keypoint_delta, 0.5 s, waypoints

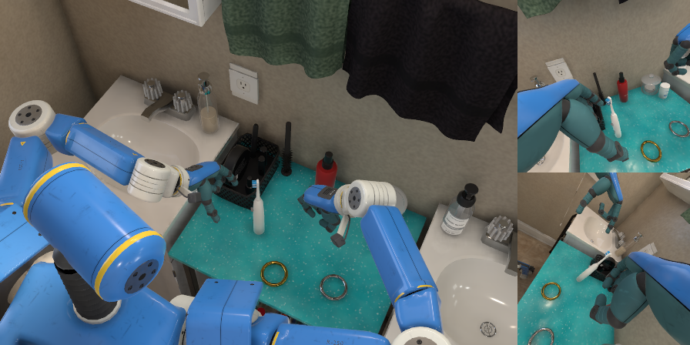R 112 1149 634, 0 100 0, -69 1 73, 6, tips 17 31 105, 18 61 106, 6 43 72. L -92 1144 688, 43 88 -18, -38 -1 -93, 59, tips 15 3 125, 15 -97 126, 6 -44 75. Camera 2207, -1 83 55, 100 1 0

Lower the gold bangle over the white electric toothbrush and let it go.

R455669505510500510486500491t500498502i499505502m500500502 L505673475535472478543471484t500500500i500500500m500500500
